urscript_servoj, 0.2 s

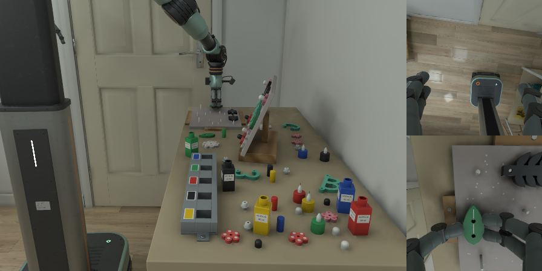R joints -10 46 56 57 -58 153, 279 -615 19, -1 0 -100, -100 2 1, 22, tips 0 -22 129, 12 17 131, -12 18 131. L joints 35 -7 80 -6 -115 91, 579 187 287, 0 0 -100, 0 -100 0, 126, tips 0 75 145, 12 -74 147, -12 -74 147. Torso joints 930. Base. Camera -1229 -492 420, 94 -4 -33, -5 -100 0
servoj([-0.1700, 0.8030, 0.9702, 0.9861, -1.0205, 2.6648]) # right
rq_move(210) # right
set_thumb([0.000, -0.022, 0.129]) # right
set_index([0.012, 0.017, 0.131]) # right
set_middle([-0.012, 0.018, 0.131]) # right
servoj([0.6140, -0.1204, 1.3883, -0.1089, -2.0034, 1.5948]) # left
rq_move(0) # left
set_thumb([0.000, 0.075, 0.145]) # left
set_index([0.012, -0.074, 0.147]) # left
set_middle([-0.012, -0.074, 0.147]) # left
set_torso([0.930])
set_base([0.000, 0.000, 0.0000])

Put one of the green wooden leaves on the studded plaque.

servoj([-0.1684, 0.8028, 0.9686, 0.9865, -1.0223, 2.6642]) # right
rq_move(239) # right
set_thumb([0.000, -0.018, 0.127]) # right
set_index([0.012, 0.014, 0.129]) # right
set_middle([-0.012, 0.014, 0.130]) # right
set_base([0.000, 0.000, 0.0002])
